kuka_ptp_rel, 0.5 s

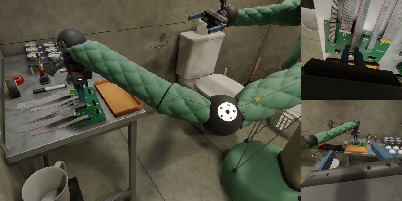R joints 65 45 -68 140 15 -42 -132, 619 49 270, 61 79 -7, 78 -58 23, 110. L joints 66 34 -41 59 -127 106 51, 999 456 62, 1 0 -100, 64 -77 0, 16. Torso joints 573. Camera 616 990 508, 17 -79 -59, -97 -25 5

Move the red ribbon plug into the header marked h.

R: PTP_REL {A1 0.00, A2 -0.02, A3 -0.04, A4 -0.14, A5 0.05, A6 0.15, A7 -0.02}
L: PTP_REL {A1 -4.38, A2 6.64, A3 -1.70, A4 11.56, A5 5.77, A6 0.17, A7 5.64}
L: GRIP(0.1)
